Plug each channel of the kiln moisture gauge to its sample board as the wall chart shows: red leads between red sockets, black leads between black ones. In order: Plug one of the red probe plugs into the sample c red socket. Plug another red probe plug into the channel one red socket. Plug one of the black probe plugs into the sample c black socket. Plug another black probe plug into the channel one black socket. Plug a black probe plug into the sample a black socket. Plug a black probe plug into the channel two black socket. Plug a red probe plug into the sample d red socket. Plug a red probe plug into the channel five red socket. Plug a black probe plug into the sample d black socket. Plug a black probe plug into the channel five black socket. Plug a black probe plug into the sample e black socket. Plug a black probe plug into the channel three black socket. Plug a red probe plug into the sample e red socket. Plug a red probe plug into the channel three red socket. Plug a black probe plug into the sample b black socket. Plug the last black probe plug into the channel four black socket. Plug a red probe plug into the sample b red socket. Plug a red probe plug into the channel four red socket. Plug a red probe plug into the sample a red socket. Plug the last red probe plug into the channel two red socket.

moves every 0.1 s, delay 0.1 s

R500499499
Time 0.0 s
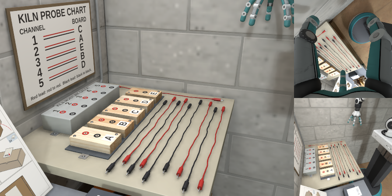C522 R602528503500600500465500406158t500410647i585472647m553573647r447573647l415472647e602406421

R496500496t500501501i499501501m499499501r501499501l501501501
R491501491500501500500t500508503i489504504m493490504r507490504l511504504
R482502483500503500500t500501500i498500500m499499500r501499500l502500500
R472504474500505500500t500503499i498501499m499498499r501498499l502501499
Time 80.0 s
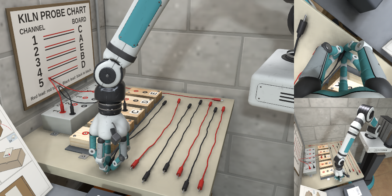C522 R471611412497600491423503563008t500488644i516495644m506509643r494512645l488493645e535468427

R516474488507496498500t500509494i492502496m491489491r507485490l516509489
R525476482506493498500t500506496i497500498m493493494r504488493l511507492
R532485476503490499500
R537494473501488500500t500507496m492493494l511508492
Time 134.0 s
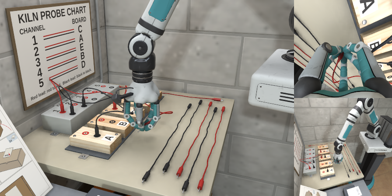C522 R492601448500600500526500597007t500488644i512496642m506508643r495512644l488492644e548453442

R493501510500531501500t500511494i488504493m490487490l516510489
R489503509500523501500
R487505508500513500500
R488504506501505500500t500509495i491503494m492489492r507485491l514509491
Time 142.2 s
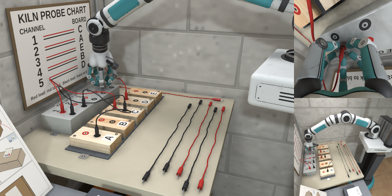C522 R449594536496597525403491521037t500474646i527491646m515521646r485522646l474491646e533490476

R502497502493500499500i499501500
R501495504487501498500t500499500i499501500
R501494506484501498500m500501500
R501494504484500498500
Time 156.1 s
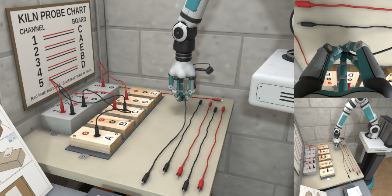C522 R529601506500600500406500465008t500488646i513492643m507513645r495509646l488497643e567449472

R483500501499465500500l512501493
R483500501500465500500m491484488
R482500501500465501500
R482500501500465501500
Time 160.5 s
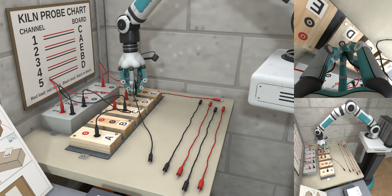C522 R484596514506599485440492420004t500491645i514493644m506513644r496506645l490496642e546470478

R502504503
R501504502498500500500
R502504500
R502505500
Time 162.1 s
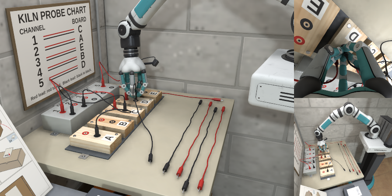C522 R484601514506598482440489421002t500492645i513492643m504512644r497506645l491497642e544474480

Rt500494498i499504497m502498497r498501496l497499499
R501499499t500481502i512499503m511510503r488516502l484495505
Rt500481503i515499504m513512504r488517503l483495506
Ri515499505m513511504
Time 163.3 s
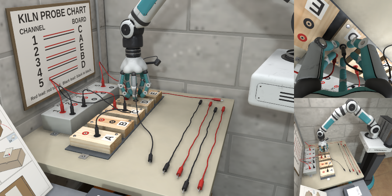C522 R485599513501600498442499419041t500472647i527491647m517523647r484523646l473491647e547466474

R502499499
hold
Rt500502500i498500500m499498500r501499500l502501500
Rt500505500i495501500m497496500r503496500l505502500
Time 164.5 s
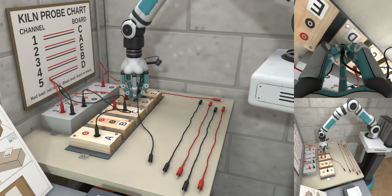C522 R485599512501600500442501419015t500485647i515495647m509513647r490513647l487496647e547465473

Rt500505499i494502499m496495499r503495499l506502499
Rt500501499i494502499m496495499r504495499l501500499
Ri499500499m499498499r504495500
R501499500t500502499i497501498m498497498r501499499l504501498
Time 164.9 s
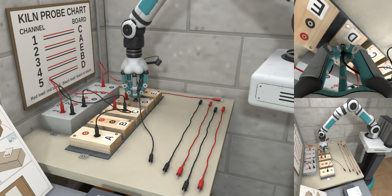C522 R485599512501600500442501419009t500486647i512496648m507510648r493510648l488496647e547465473

Rt500513493i482506488m489485488r510487489l519506489
Rt500523486i469510476m481474476r517476476l532510476
Rt500525483i466511471m479471471r519473472l535511471
Rt500520487i471510478m483476478r516478479l529509477
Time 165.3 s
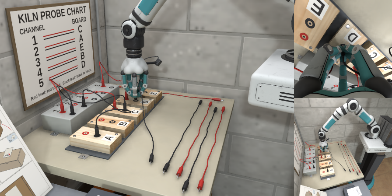C522 R485599513501600500442501419005t500489646i511496647m506509647r494508646l490497647e547465473

hold
R501498500500500501500
hold
hold
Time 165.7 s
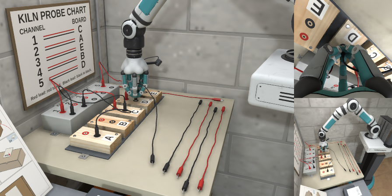C522 R485599513500600500442500419005t500489646i511496647m506509647r494508646l490497647e547465473

hold
hold
R501498500
R501497500
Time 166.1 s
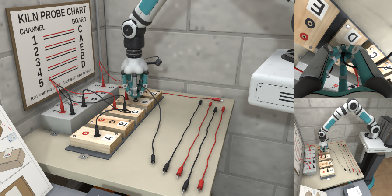C522 R485599513500600500442500419005t500489646i511496647m506509647r494508646l490497647e547465473

hold
hold
hold
R501499500
R501501500
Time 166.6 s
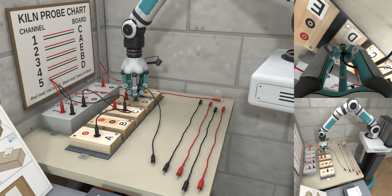C522 R485599513500600500442500419005t500489646i511497647m506509647r494508646l490497647e547465473

R501502500
R501504500t500521486i470510476m482474476r517476478l531509476
R501506500t500524483i467511471m480472471r519474473l534510471
R502507500t500526480i464512467m478470467r520472469l537511467
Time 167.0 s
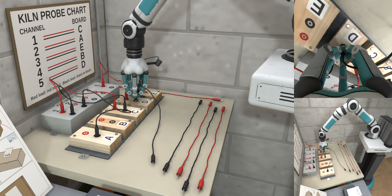C522 R485599513500600500442500419005t500489646i511497647m506509647r494508646l490497647e547466474

R502508500t500527479i463512466m477468465r521470467l538512465
R502509500
R502510499t500526480m478468466
R501509500
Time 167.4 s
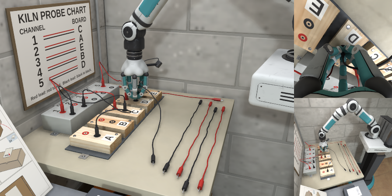C522 R485601513500600500442500419005t500489646i511497646m506509646r495508646l490498646e546467474

R501511499
R502512499
R502513499
hold
R500500501500500500500
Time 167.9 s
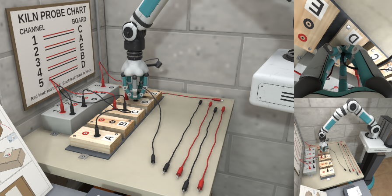C522 R485601513500600500442500419005t500489646i511497646m506508646r495508645l490498646e546467474

R501500500
R500501500500500500500
hold
hold
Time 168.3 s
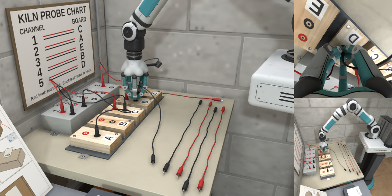C522 R485601513500600500442500419005t500489646i511497646m506508646r495508645l490498646e546467474

hold
R501499500500500500500
hold
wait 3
Rt500516490i477508483m486480483r513482484l524507483
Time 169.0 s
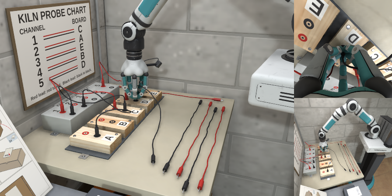C522 R485601513501600500442500419005t500489646i511497646m506509646r494508646l490498647e546466474

Rt500502499i497501499m498498499r501498499l503501499
Rt500499500i501500500m501500500r501500500l499500500
Rm501500500r501500500l499500500
Rt500500499i500500499m501500499r501500499l499500499
Rt500500499i500500499r500500499l499500499
Rt500496499i503499499m502503499r498503499l496499499
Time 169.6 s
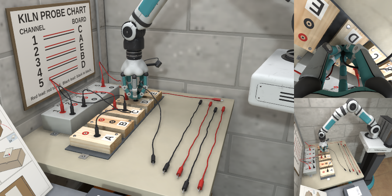C522 R485601513501600500442500419010t500486646i513496647m508510647r494510646l488497647e546466474

Rt500491499i508497499m505508499r494508499l491497499
Rt500488500i512496499m507511499r492510500l489496500
Rt500492501i509497500m506508500r494508501
Rt500497501i504499501m503504501r496504501
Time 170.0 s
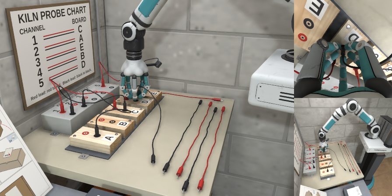C522 R485601513501600500442500419032t500475646i523492646m514519645r487519646l478494646e546466474

Ri501500501
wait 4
R501498500
R502495500
R502487499
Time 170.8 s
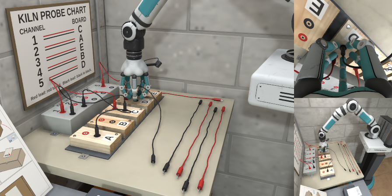C522 R485600513501600500442500419034t500475646i524492647m515520646r485520646l476493647e546466474

R502473500
R501459500
R501446500
R501439500
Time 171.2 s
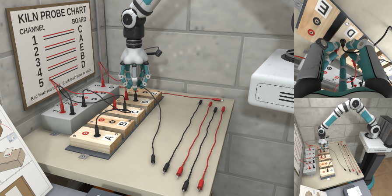C522 R485587512500600500442500419034t500475646i524492647m515520646r485520646l476493647e550460471

R501437500
R502443495499503500500
R504455484499507500500
R506472470500513500500
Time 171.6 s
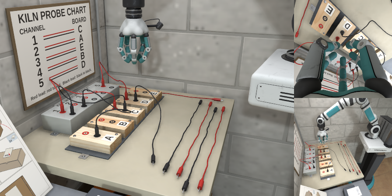C522 R485561511500600500439500421034t500475646i524492647m515520646r485520646l476493647e560449465

R508490454500519500500
R509504444500523500500
R510513441500525500500
R510519442499525500500
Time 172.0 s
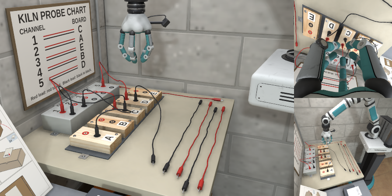C522 R488559490500600501418500442034t500475646i524492647m515520646r485520646l476493647e567442455

R510525444499525500500
R510529445499524500500
R510531446499523500500
R510532447499523500500
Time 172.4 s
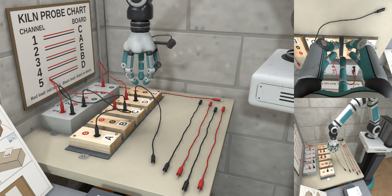C522 R492570465500600501403500476034t500475646i524492647m515520646r485520646l476493647e567441447

R510534447499523500500
R510535448499523500500
R510535449499522501500
R509534452500520501500
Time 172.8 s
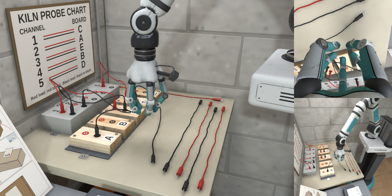C522 R496588438500600500401500515034t500475646i524492647m515520646r485520646l476493647e559445437

R508532460500518500500
R505527471499513500500
R503518485499507501500
R502510495499503501500
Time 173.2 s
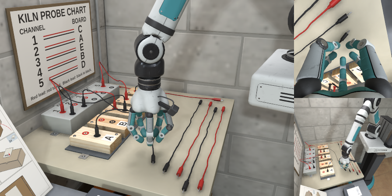C522 R498600425500600501406500534034t500475646i524492647m515520646r485520646l476493647e551450430

R502503499
hold
hold
hold
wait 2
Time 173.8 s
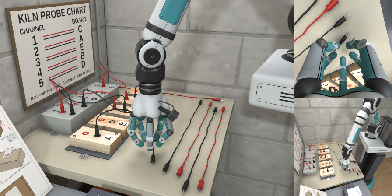C522 R498601425500600500406500535034t500475646i524492647m515520646r485520646l476493647e550451430

R501500501
hold
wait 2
R503503498
R504509497
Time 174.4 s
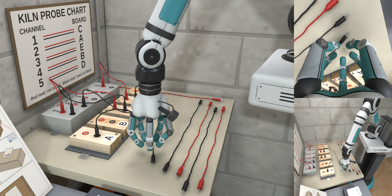C522 R498601425500600500406500535034t500475646i524492647m515520646r485520646l476493647e550451430

R505513495
R505515494
R505514495500501500500
R504511497
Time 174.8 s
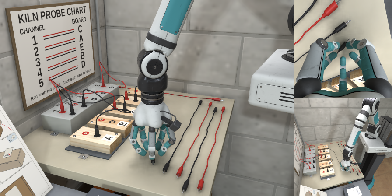C522 R500608422500600500406500535034t500475646i524492647m515520646r485520646l476493647e546455428

R503509499
R502507500
R501506501
R502507501
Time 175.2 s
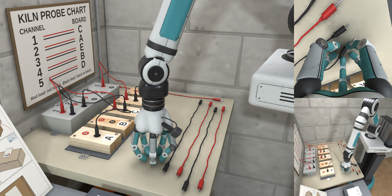C522 R500611421500600500407500535034t500475646i522492645m515520646r485520646l476493647e544457428

R502507502i502500502
R502506503500500500500t500501500m499499500r501500500l502500500
R503506503498500500500t500505500i500501503m497496500r503497500l505501500
R503507503497500500500t500508500i497502502m495493500r505494500l508502500
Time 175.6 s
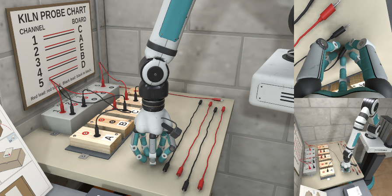C522 R500611421499600498406500535033t500476646i521492644m514520647r486520646l477493647e544457428

R503507503496500499500t500510500i494503503m494491500r506491500l510503500
R503507503496500499500t500505500i493503502m497496500r502496500l505502500
R502508503496500500500t500505500i505499501m497496499r499500499l500500499
R502509503497500500500t500502498i498501498m497497497r503495496l506502496
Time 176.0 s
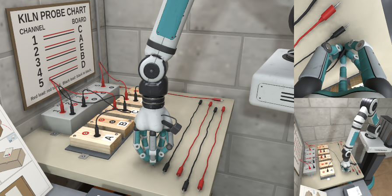C522 R500611421499599489407503535017t500485647i520493646m509512647r490516647l482494647e544457432

R502509502498500500500t500506496i491504495m493491493r507489493l513504493
Rt500511492i482507491m490486488r511483489l519507489
Rt500512492i479508489m489485487r512482487l520508487
Ri480507490m490486489r510483488
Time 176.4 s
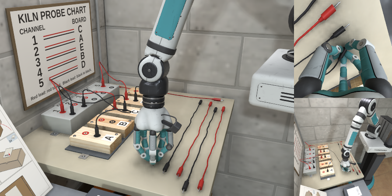C522 R500612421499599486407504535009t500488644i521492644m506510644r493512644l488494644e543457433

hold
Rr509484489l517508489
hold
hold
R502502504503500499500
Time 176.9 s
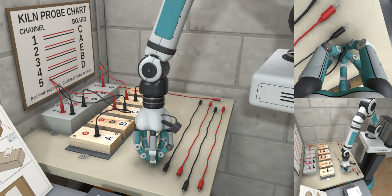C522 R500612421499599486407504535009t500488644i521492644m506510643r494512644l488494644e543457433

R502497506505500499500
R502490510506502500500
R502482514507504500500
R501477520507510499500t500506496i495502498m494491494r505490494l510506493
